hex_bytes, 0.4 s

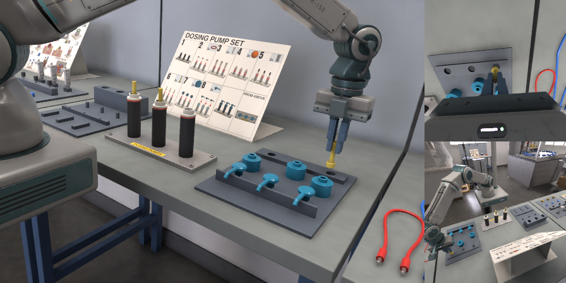R 293 263 713, 1 100 -1, 81 -1 -59, 9. Base. Camera 339, 3 36 93, 100 -8 0

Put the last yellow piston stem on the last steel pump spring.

6674E756F800800800F26800800800
